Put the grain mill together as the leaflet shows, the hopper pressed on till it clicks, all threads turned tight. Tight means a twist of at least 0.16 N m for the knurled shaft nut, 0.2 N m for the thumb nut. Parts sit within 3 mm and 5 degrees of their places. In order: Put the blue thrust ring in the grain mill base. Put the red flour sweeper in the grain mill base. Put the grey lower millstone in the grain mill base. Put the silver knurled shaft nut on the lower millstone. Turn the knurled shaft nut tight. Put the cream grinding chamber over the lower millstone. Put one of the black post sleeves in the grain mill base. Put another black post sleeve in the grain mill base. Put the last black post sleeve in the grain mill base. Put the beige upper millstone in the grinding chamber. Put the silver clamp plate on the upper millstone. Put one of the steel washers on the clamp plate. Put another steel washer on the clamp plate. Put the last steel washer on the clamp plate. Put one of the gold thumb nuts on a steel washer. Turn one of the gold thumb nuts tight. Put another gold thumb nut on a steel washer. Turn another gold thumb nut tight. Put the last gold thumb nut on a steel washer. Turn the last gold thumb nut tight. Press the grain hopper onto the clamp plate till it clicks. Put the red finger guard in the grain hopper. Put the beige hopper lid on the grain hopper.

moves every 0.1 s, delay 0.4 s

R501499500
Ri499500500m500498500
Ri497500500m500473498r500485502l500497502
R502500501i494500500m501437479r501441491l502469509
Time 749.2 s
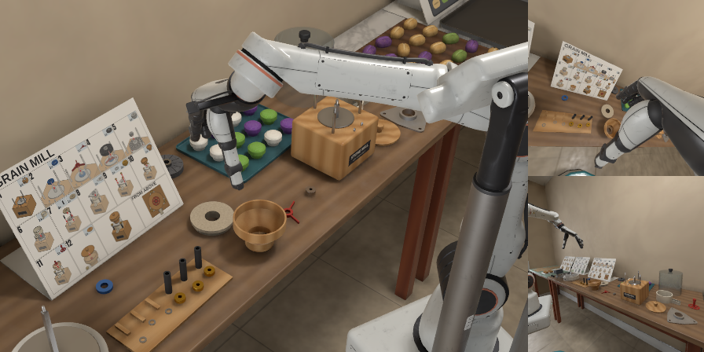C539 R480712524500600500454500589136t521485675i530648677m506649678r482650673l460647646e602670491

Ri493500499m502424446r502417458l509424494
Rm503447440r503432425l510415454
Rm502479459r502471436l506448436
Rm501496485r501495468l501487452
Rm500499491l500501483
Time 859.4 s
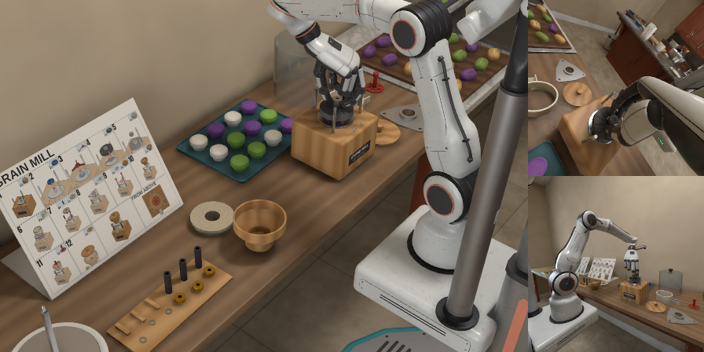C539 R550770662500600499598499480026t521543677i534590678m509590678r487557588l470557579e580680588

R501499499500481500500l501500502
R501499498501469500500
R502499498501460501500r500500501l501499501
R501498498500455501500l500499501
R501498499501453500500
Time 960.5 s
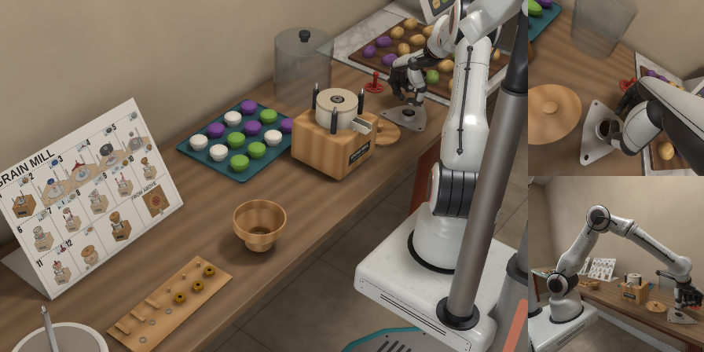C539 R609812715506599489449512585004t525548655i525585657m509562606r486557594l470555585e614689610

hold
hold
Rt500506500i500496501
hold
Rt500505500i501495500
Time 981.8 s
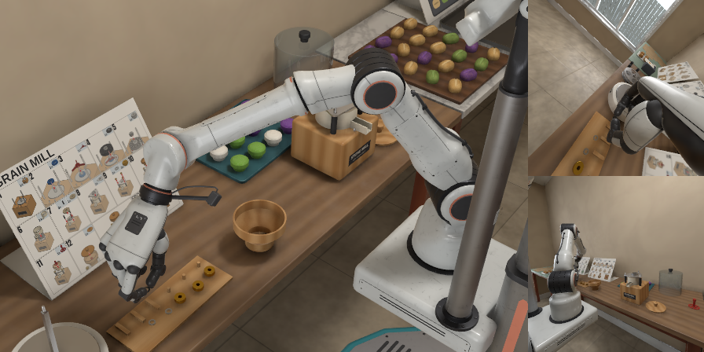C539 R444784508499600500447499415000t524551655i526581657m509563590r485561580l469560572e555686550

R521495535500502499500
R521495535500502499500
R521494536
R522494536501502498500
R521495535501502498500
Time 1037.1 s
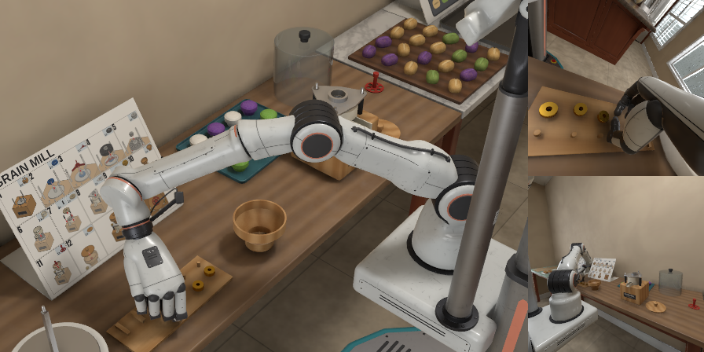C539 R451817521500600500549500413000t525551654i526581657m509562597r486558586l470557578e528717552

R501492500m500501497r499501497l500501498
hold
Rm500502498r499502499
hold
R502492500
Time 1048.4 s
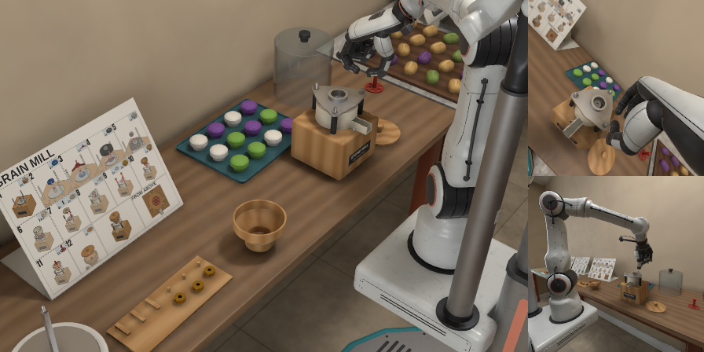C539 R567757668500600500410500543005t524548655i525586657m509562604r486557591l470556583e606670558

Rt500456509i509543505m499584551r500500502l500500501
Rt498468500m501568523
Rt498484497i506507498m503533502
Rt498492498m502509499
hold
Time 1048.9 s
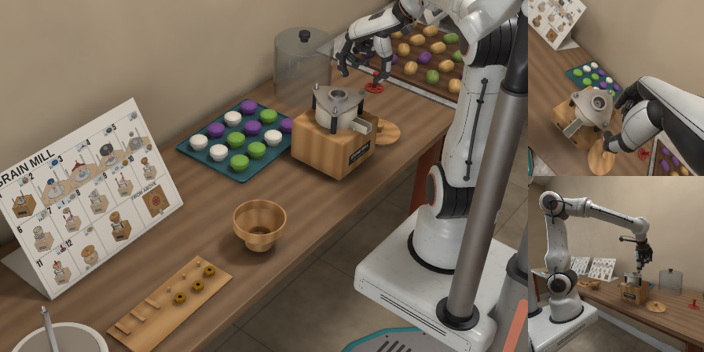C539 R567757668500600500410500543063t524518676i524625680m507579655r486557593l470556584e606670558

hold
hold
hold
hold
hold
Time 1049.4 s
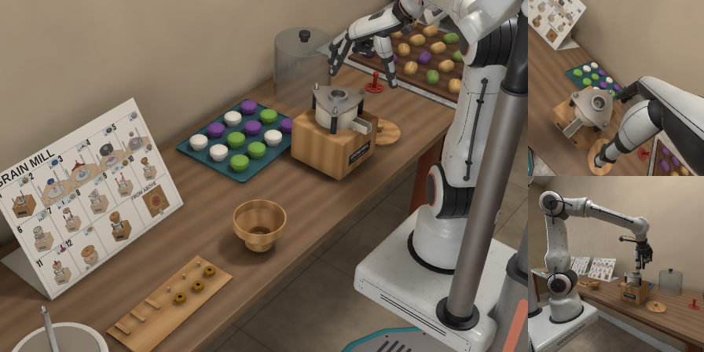C539 R567757668500600500410500543136t522484675i533645678m509648678r486557594l469556585e606670558

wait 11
R498492497t500507502i500499500m500498500
R496485494t500513502i500494500m500492500
R492486489500501500500t500516501i500491499m500488500
R488493483t499511500m500488500
R480499473500502500500t499509499i500492499m500488500
R473502465500502501500t500511500i500489500m500488500
R469503459500502501500t500512500i500487500m500488500
R468503457500502501500t500512500i500487500m500488500
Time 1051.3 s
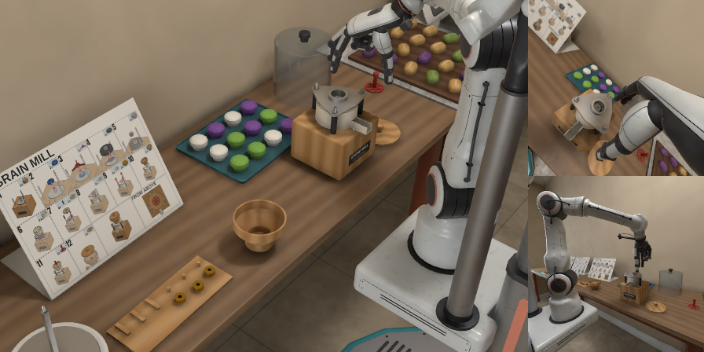C539 R564753665500600500410500543116t522499677i533636678m508638678r486557594l469556585e607670553

R469502457500502501500t500510500i500487500m500488500
R468502456499502501500t500509500i500488500m501488500
R467503456499502501500t500509500i500488500m501488500
R467504457500502501500t500509500i500488500m500488500
R467505458500502501500t500509500i500489500m500488500
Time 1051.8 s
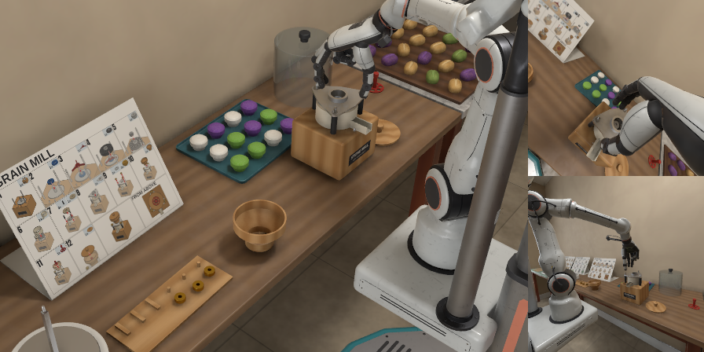C539 R549754645500600500412500547081t521516677i533618678m508619678r486557594l469556585e614673536

R467506457499502501500t500509500i500489500m500488500
R468507458499502501500t500510500i500490500m500489500
R468508458499502501500t500511500i500495500m500495500
R469510458499502502500t500501500i500499500
R468512458499503502500t501505498i500496499m500495498r500500498l501500498
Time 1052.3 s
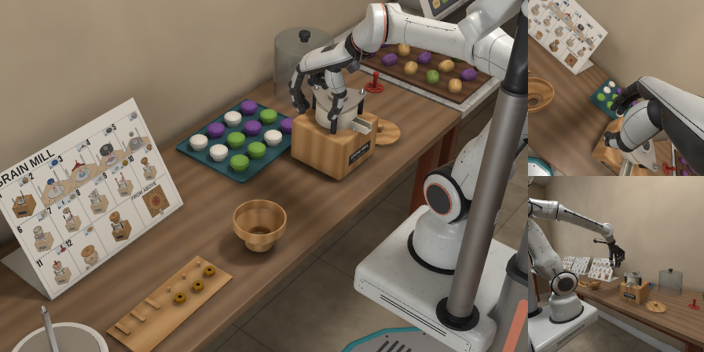C539 R531756621501600501414500551047t521530677i533598678m509599678r486557594l469556585e629677531

R468513458t500503500i500498500m500498500r499500500l501500500
R469515458499502501500t500507499i500498500m500498500r500500499l501500499
R469516459498502500500t501511498i500497499m500497499r500500496l500500497
R469518459498502501500t500499500i501500500m500501500r500500501l500500501
R469519460499502501500i500502500r500500502
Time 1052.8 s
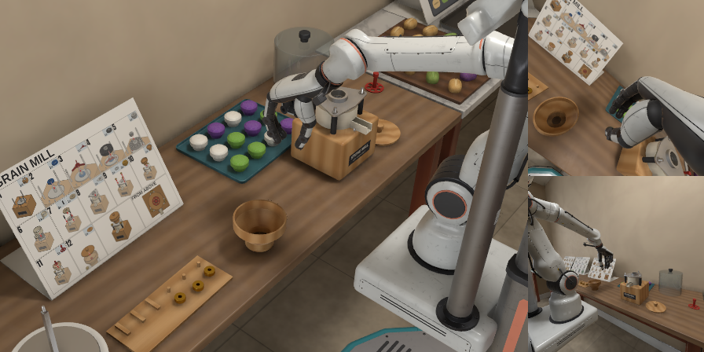C539 R514762599500600501417499556027t522541676i533590677m509589677r486557593l470556584e636676544

R470519460499502501500t499494502i500503501l500500502
R470520461499503501500
R471521461498503501500
R471522461498502501500
R471521461499502501500
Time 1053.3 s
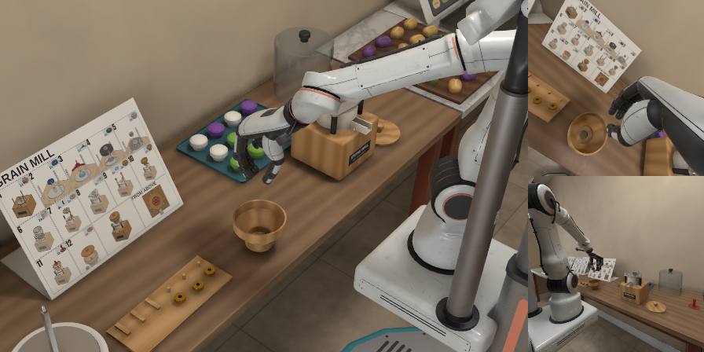C539 R497771576500600501419499559025t522543676i534590678m509590677r486557594l470556585e621671556

R471521462499502500500
R471521462499502500500
R474519466499502501500
R477518470499502501500
R483519478
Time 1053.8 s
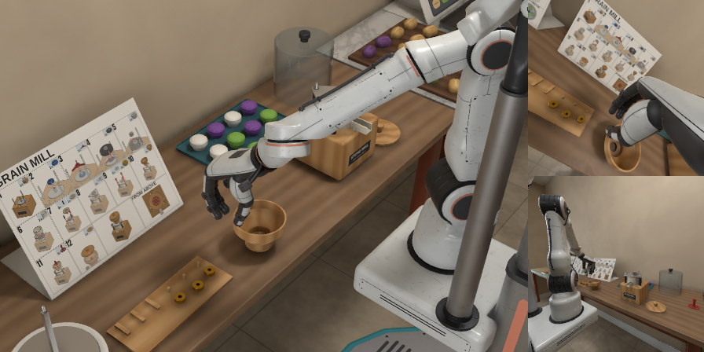C539 R480782555500600501422499563027t521542677i534591678m509590678r486557594l469556585e597670554

R488522484499501501500
R493523492
R498521497
R500512500
hold
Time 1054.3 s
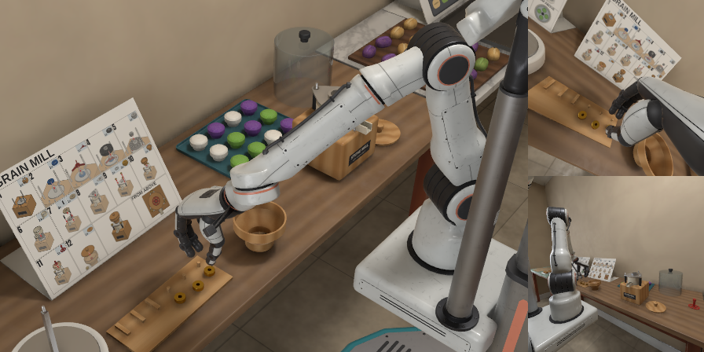C539 R468794538500600501424500565027t521542677i534591678m509590678r486557594l469556585e578675547

R501499501
hold
hold
hold
R502499501
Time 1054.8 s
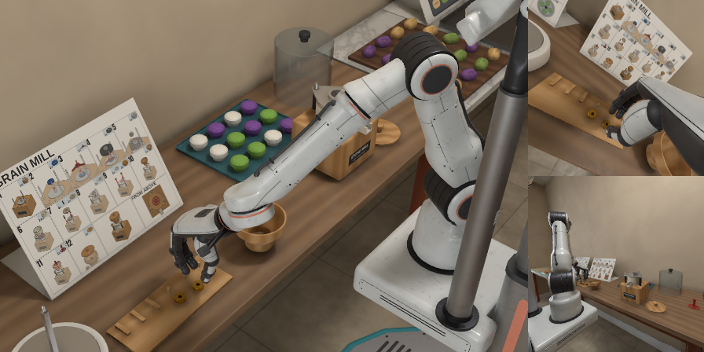C539 R466801536500600500424500566027t521542677i534591678m509590678r486557594l469556585e575676545

hold
hold
R501499501
hold
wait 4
R501508501
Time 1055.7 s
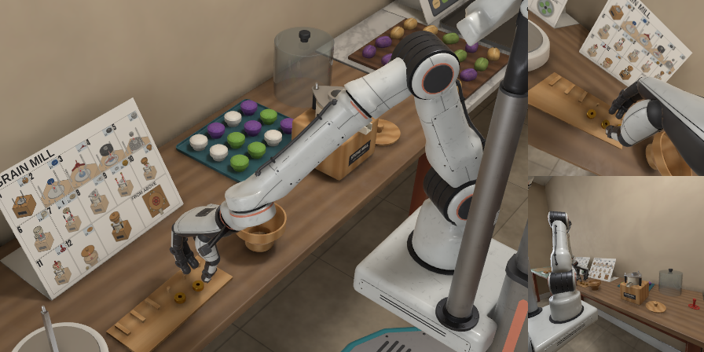C539 R466801537499600500424500566027t521542677i534591678m509590678r486557594l469556585e575676545

R501516501
R500518501
R500516501500499500500
R501514501
R501512500
R501507500
hold
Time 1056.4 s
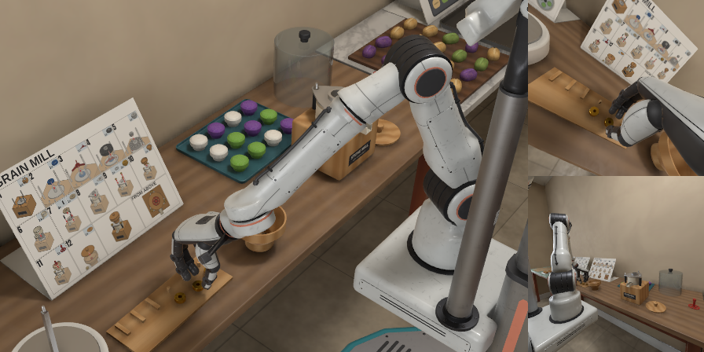C539 R466808537500600500424500565027t521542677i534591678m509590678r486557594l469556585e571678544

hold
Rt500505500i500497500m500498500
Rt500507500i500495500m500496500
Rt500507500i500495500m500496500
Rt500503499i500498500m500495500
Rt500505498i500498499m500499499
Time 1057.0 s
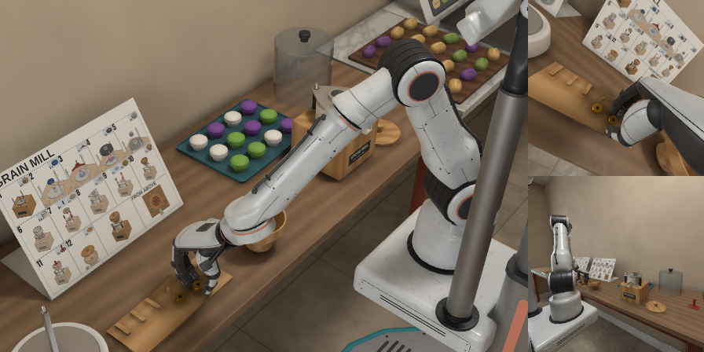C539 R466812537500600500424500565026t521542677i534590678m509590678r486557594l469556585e569679544

Rt501511496i499495498m500497498r500500497l501500498
Rt502518495i499492497m499494497r500500496l501501496
Rt502518495i498491497m499492497r500500496
Rr500500496l501501496
R501496500i498491497r500500496l501501497
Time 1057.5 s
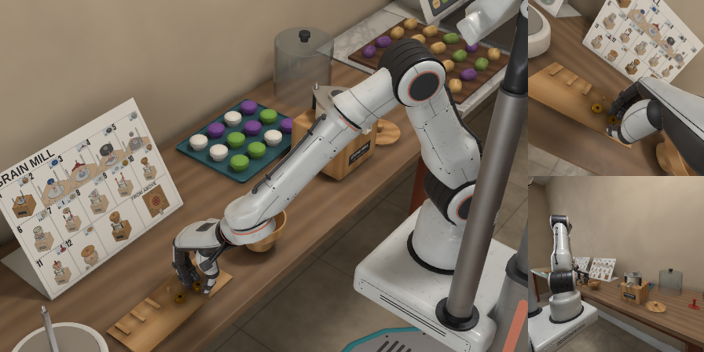C539 R466812537500600500424500565018t521547677i534587678m509587678r486557594l469556584e569679544

R501492500r500501496l501501497
R501487500r500501496l500501497
R500485501
R500484501r499501496l500501497
R501484500
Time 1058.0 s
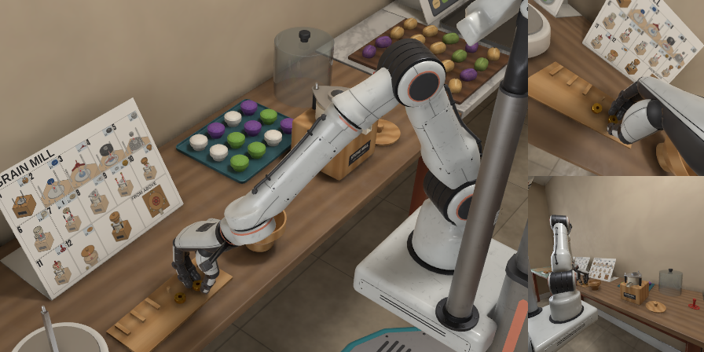C539 R466811537500600500424500565016t521549676i533587678m508586677r486557587l470558578e570679544

R501488500r499501497l500501497
hold
Rr500502498
hold
R501497501
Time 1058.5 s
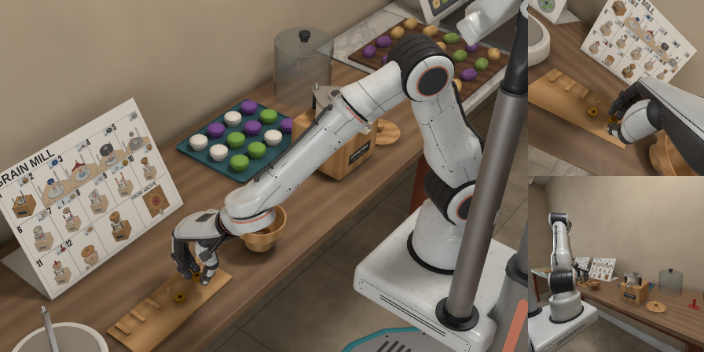C539 R466804537500600500424500565016t521549676i533586678m508586677r486558582l469559574e573677545

R501484501
R501470501
R503458504
R505454509
R508455515
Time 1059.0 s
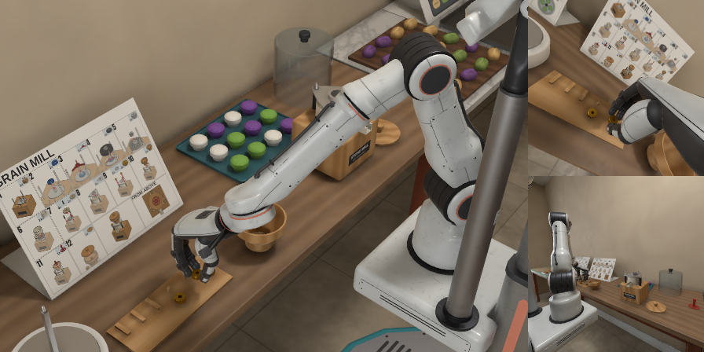C539 R466801537500600500424500565016t521549676i533586678m508586677r486560580l469560572e575676546

R512462522
R516469529500498499500
R519475535500495500500
R522482541500495500500
R524486545500496500500
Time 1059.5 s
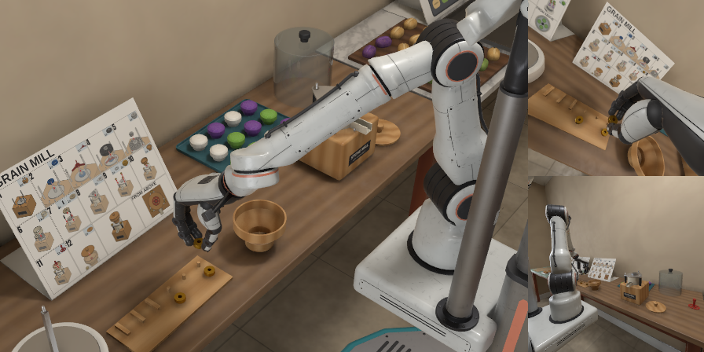C539 R470779543499600500424500565016t521549676i533586678m508586677r486560580l469560572e589672551

R525489547501496500500
R526489547501496500500
R525490547501496499500
R525489548501496500500
R525489547501496500500
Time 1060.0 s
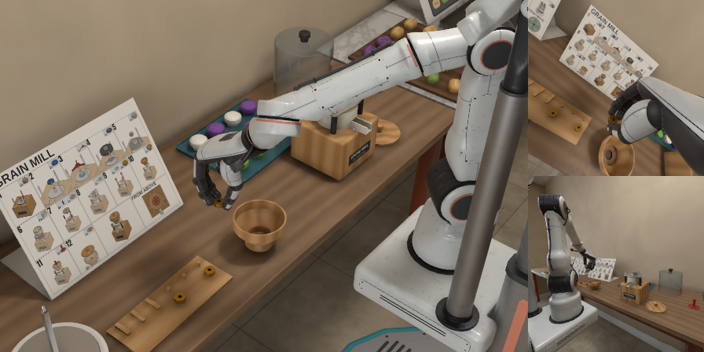C539 R481769565499600499418500558016t521549676i533586678m508586677r486560580l469560572e609670556

R526489548501496500500
R525490548501496499500
R525490547501496499500
R526490547501496500500
R526490547501496500500
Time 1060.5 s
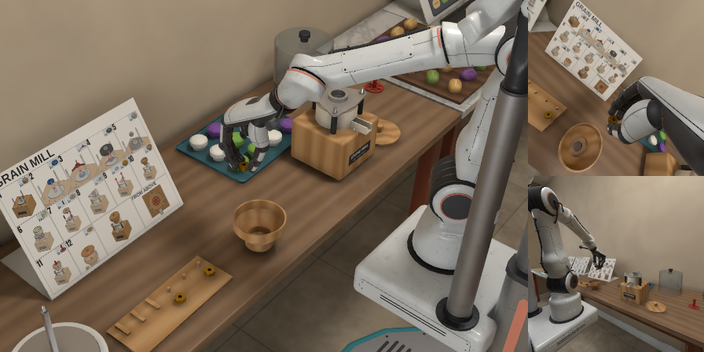C539 R495764591499600499414500551016t521549676i533586678m508586677r486560580l469560572e622671552

R526490548501496499500
R525490547501496499500
R525490547501496499500
R525490547501496499500
R525491547501496499500
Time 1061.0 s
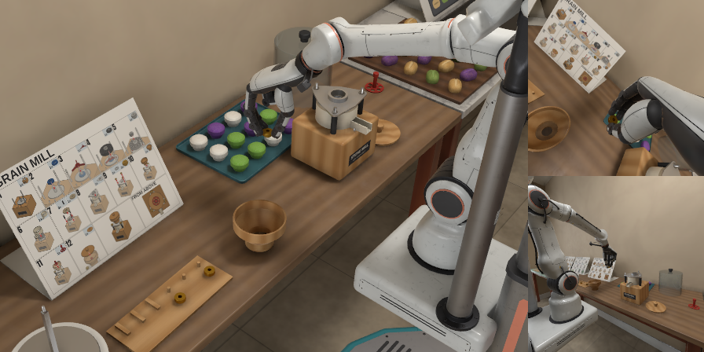C539 R507759614499600498410500544016t521549676i533586678m508586677r486560580l469560572e622672546

R525491547501496499500
R525491547501496499500
R525490547501496499500
R524491546500496500500
R524491544500496500500
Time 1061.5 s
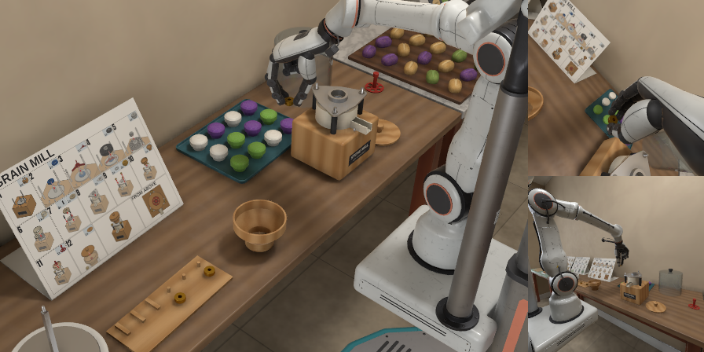C539 R522753641499600499407500536016t521549676i533586678m508586677r486560580l469560572e610670550

R521494538501496499500
R517497530501496499500
R512503522
R509509516
R505516508
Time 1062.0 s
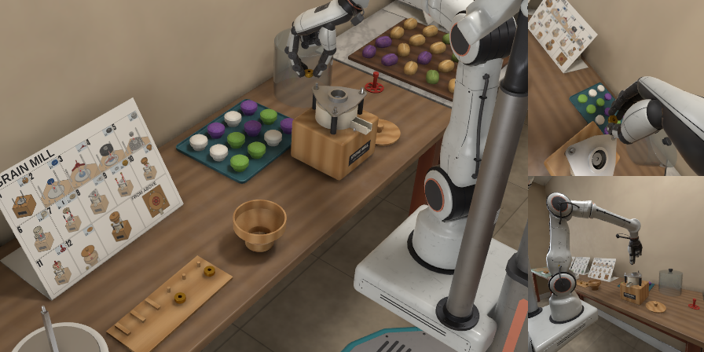C539 R533749664498600498404499529016t521549676i533586678m508586677r486560580l469560572e604670563

R503518503
R501512500
hold
hold
hold
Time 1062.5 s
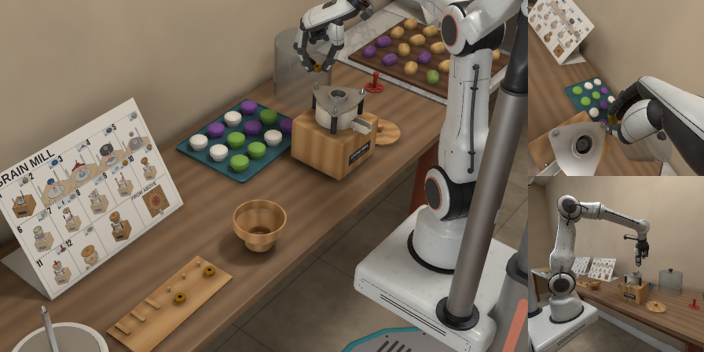C539 R538755673499600498404500526016t521549676i533586678m508586677r486560580l469560572e601672573

hold
R500499499
R499500498
hold
hold
hold
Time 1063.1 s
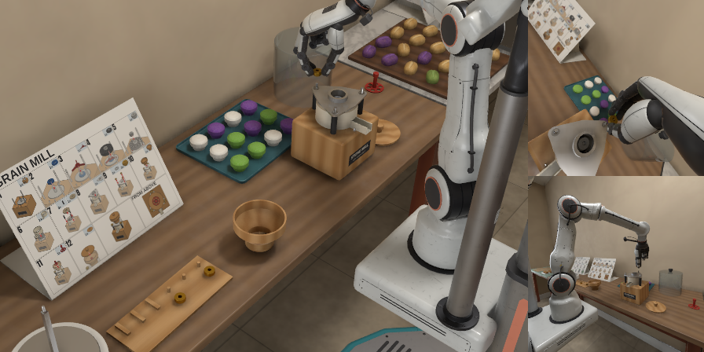C539 R538756673499600499404500527016t521549676i533586678m508586677r486560580l469560572e601672573

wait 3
R501505500
R502512500
R502514500
R501511499
R500509499
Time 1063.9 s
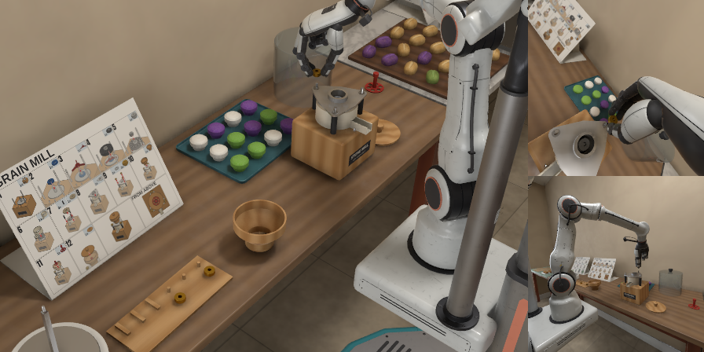C539 R538757673499600499404500527016t521549676i533586678m508586677r486560580l469560572e601672573

R500507499t501516495i499490497r500501499
R500506499
R501504499
R501502500
hold
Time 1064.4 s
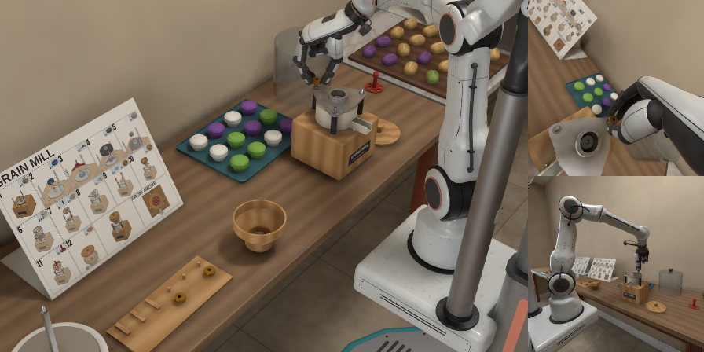C539 R538763673499600499404500527016t521549676i534586678m508586677r486560579l469560572e601672575

hold
R501500500500508500500t503519494i497490497m500491496
R501500499500517500500i497489497m500490496
R500499499501523499500
R500499499501526499500
R501499499501526500500
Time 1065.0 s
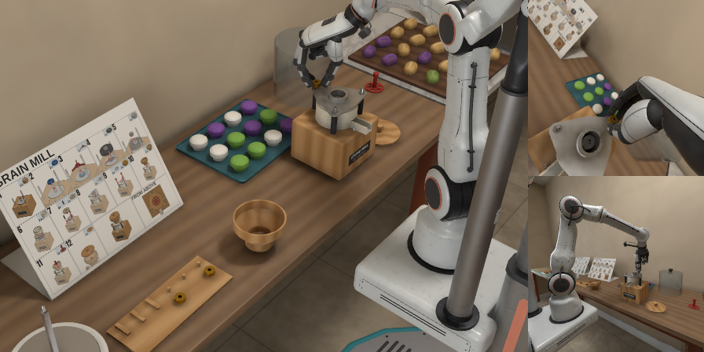C539 R538764673499600499404500528015t520549676i534586678m509586677r486561579l469560572e601672574

R501500499500524500500
R500500499501521500500
R500500499501519499500
R501500499500518499500
R501500499500518499500
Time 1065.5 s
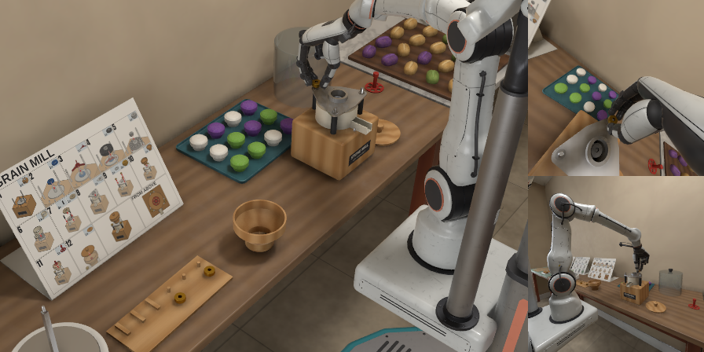C539 R538764673499600499423500563015t521549676i533586678m509586677r486561579l469560572e603670564

R500500499500518499500
R500500499500518500500
R501500499500520500500
R500500499500521499500
R500500499499524499500
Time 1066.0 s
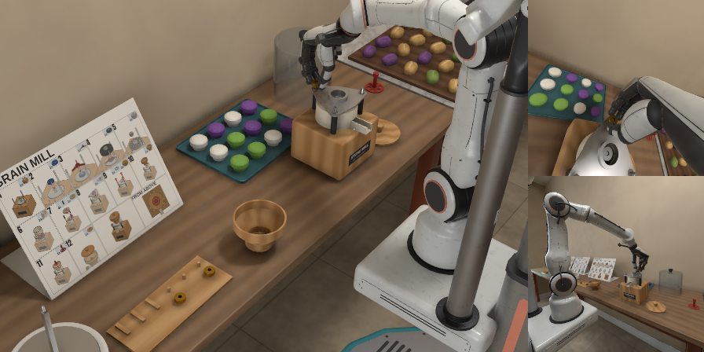C539 R538764673499600499454500589015t521549676i533586678m509585677r486561579l469560572e605670559

R500500499499529499500
R500500499499536499500
R500500500499542498500
R499500500499545498500
R499500500499548498500
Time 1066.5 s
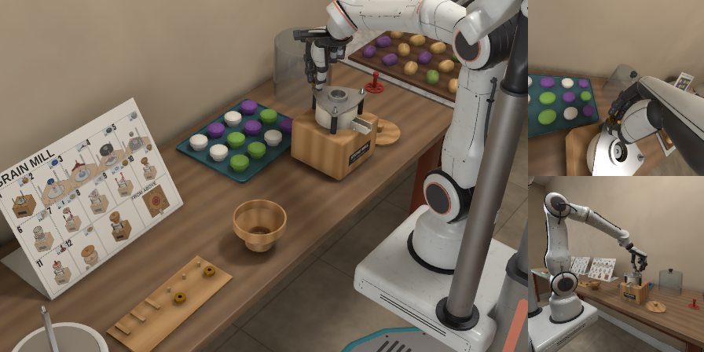C539 R538764673499600499488501599015t521549676i533586678m509586677r486561579l469560572e604670559

R500500501498548499500
R500500501498549499500
R500500501498550499500
R500500501498549499500
R500500501497544499500
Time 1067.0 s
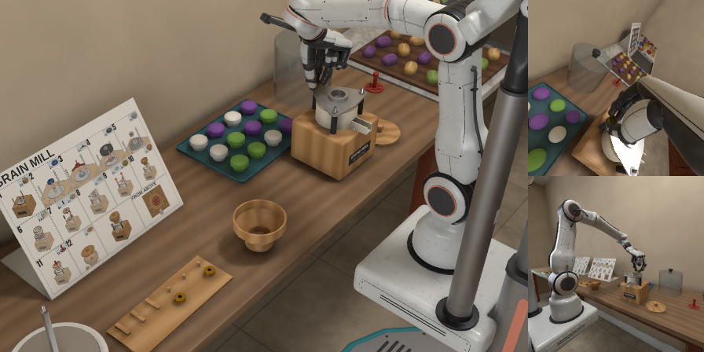C539 R538764673499600501568500573016t521548677i533586678m509585677r486561579l469560572e587674575

R500500501497535500500t503516495i499492497m500494497
R500500500498520500500t501505499i500497499m500498499
Rt500499500i500501500m500500499
R501500499499500501500t501498500i499502500m500501500
Rt501498500i499502500m500501500
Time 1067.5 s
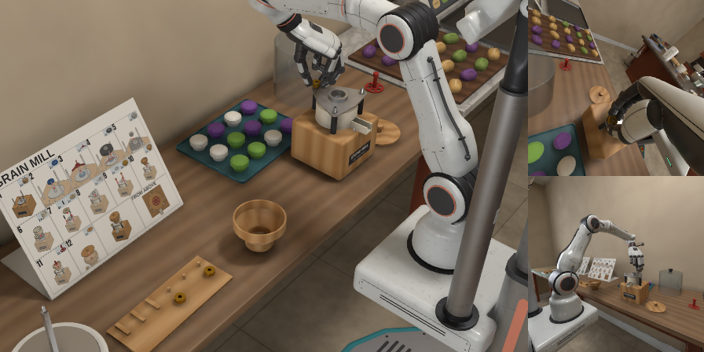C539 R537764674500600501600500501016t520548677i533585678m509585677r486561579l469560572e573684592

Rt501498500i500502500m500502500
R500499500t500497500i500503500m500503500
Rt500498500
Rt501498500i500501500m500501500r500497504l500500503
Rr500497508l501497507
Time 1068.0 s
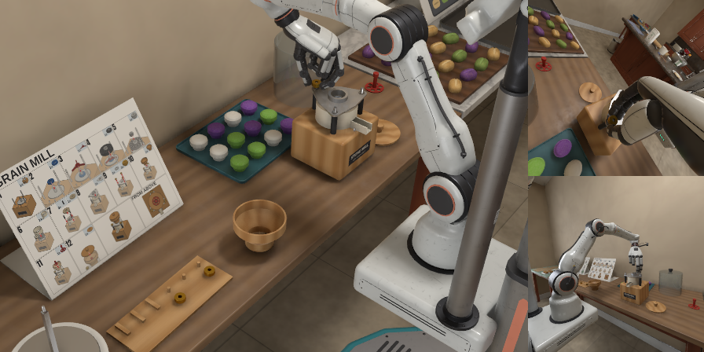C539 R537764674500600500599500484021t520545677i533588678m509587677r486561579l469560572e571688596

Rt501500500r500498506l500498505
Rm500500501r499502507l501497507
Rr500499506l501498505
Rr500499506l501498504
Rl500500502
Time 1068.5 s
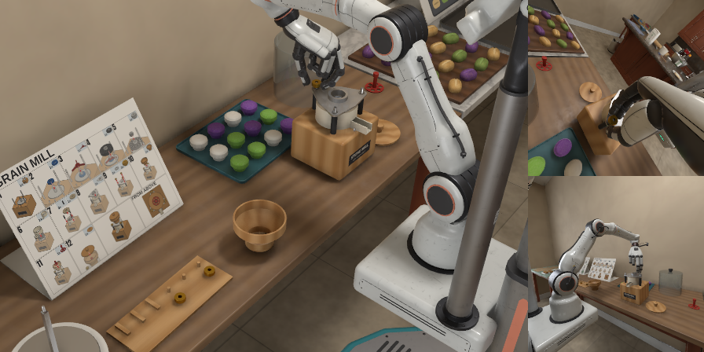C539 R537764674500600499599500484026t521542677i533590678m509590677r486558583l469559576e571688597

R501500499500498500500r500500502l500500502
R501500499500487500500
R501500498500474500500
R502499497501462501500
R502499498501454501500
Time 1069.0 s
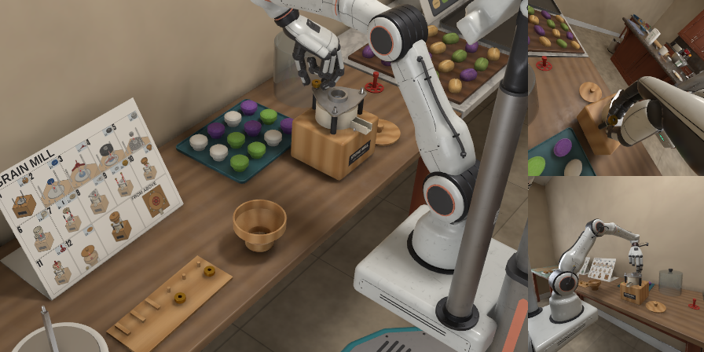C539 R537764674500600499599500484026t521543677i533590678m509590678r486557593l470555583e571688597

R501498498501452501500
R500498498501451501500
R501498498501452501500
R502498498502453501500t500502500i500499500m500498500
R502498498502457502500t500506500i500495500m500494500
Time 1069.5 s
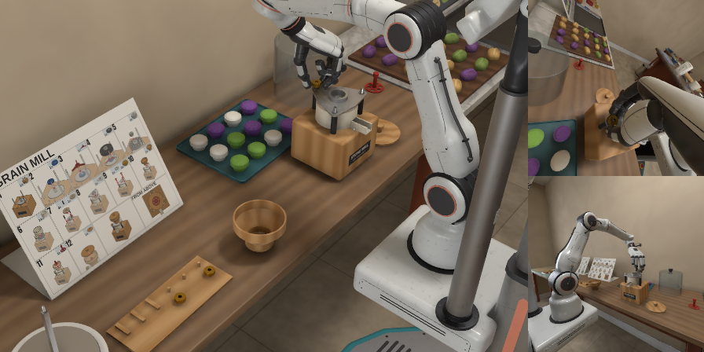C539 R538765674500600499593501537026t521543677i533590678m509590678r486557594l469555585e579679584

R502498498502462502500
R501498499502484502500t500505500i501500500m500499500
R500499499501511501500t500502499i500498499m500498499
R500499500500531500500t501510497i499493498m500494497r500500497l501501498
R499499501500543500500t502517494i498489497m499489495r500500496l501501496
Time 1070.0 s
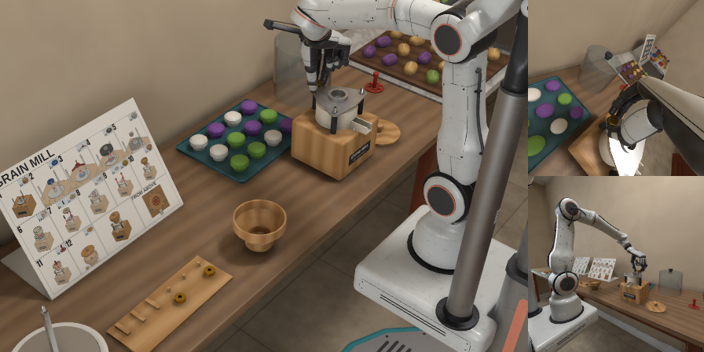C539 R538765673501600498530502595022t521545677i533589678m509588678r486557594l469555585e598671566

R499499501500548499500t503521493i498489496m499489495r500500496
R499499501499549499500i498490497r500500496l501501496
R500499501499550499500i498490497r500500496l501501496
R500499501499550499500r500501496
R500499501498548499500i498489497r500501496l500501497
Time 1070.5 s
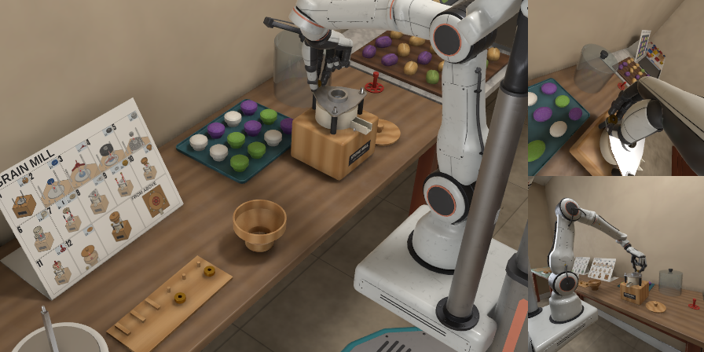C539 R538765673499600500558501581016t520548676i534586678m509584678r486557590l470556582e590673573

R501499501498542499500
R501499501499531499500t502511497i499494498m500495498l500500499
Rt500501500i500500499m500499500r500500502l501499501
R502499500499497500500t500499500i500501500m500501500
R502499500499482501500t500499500i500502500m500501500
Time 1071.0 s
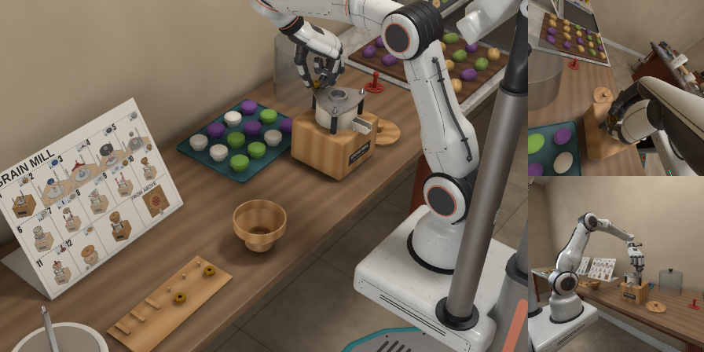C539 R537765673499600500600501504015t521549676i534586678m508584677r486558584l470558576e573685593

R501499500500469501500t500499499i500502500m500502499l500500501
R501499499501459500500t500498500i500503500m500503500
R501498498501453500500t500498500m500503500
R501498497501451501500
R501498498501451501500r500499502l501500501
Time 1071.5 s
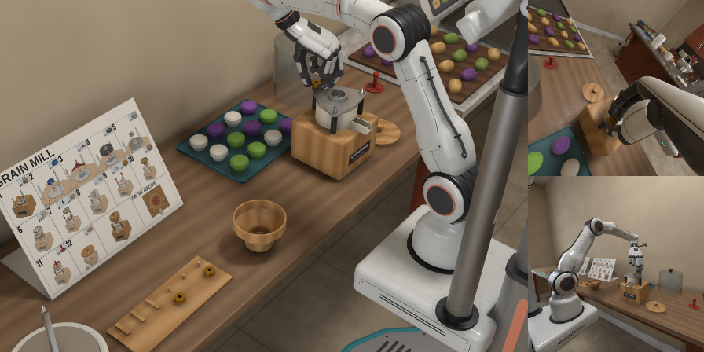C539 R537765674500600499600500503020t520546677i534588678m508586678r487558586l470557577e574683591

R502498498502452502500t501499500m500501500r500500503l501499503
R502498499502454502500t501504500i499496500m501497500r499500507l500498507
R502498498502459502500t501505500i499495500m501496500r499500506
R502498499502470501500i500495500m500496500l500500503
R502498499501495501500t500501500i500499500m500499500
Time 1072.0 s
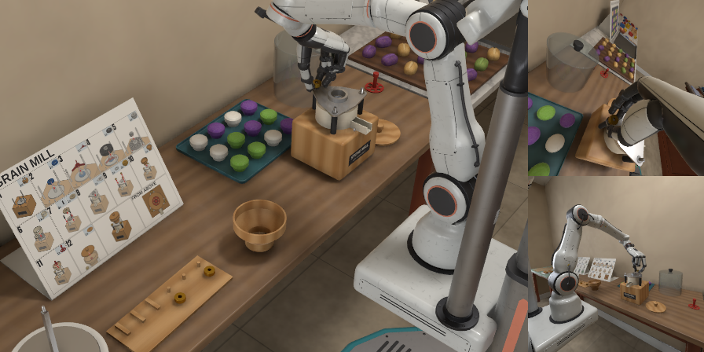C539 R538765673501600498561501579024t520544677i534590678m508589678r487557587l470557578e592672571

R500499500500520501500t501508497i499495498m500497498r500500498l501501498
R499499500500537501500t501516495i498491497m500493497r500500496l501501496
R499499500500545500500t502520493i498489496m499491496r500500496
R500499501500549499500t503519494r500500496l501501496
R500499501499550498500t503519494i498489497r500500496l501501497
